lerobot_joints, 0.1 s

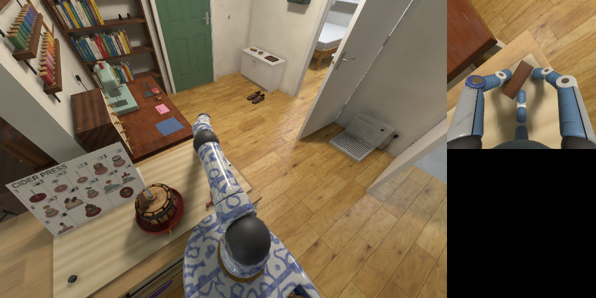R joints 9 83 -26 41 37 40 122, 750 -225 42, 35 -11 -93, -86 -43 -28, 44, tips 0 -28 147, 27 15 148, -27 15 148. Torso joints 595. Base. Camera 5 108 856, 55 -36 -75, -55 -83 0
{"j1.pos": 9.3, "j2.pos": 82.8, "j3.pos": -26.4, "j4.pos": 40.8, "j5.pos": 37.0, "j6.pos": 39.8, "j7.pos": 122.4, "grip.pos": 31, "thumb_x.pos": 0.0, "thumb_y.pos": -27.6, "thumb_z.pos": 147.0, "index_x.pos": 26.7, "index_y.pos": 15.3, "index_z.pos": 147.9, "middle_x.pos": -27.1, "middle_y.pos": 15.3, "middle_z.pos": 147.6, "t1.pos": 595.0, "forward.pos": 0.0, "left.pos": 0.0, "turn_left.pos": 0.0}

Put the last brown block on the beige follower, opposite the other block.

{"j1.pos": 9.3, "j2.pos": 82.9, "j3.pos": -26.4, "j4.pos": 40.6, "j5.pos": 37.0, "j6.pos": 39.9, "j7.pos": 122.5, "grip.pos": 25, "thumb_x.pos": 0.0, "thumb_y.pos": -22.7, "thumb_z.pos": 146.4, "index_x.pos": 21.7, "index_y.pos": 13.3, "index_z.pos": 147.9, "middle_x.pos": -23.7, "middle_y.pos": 13.7, "middle_z.pos": 148.3, "t1.pos": 595.0, "forward.pos": 0.1, "left.pos": -0.2, "turn_left.pos": 0.0}
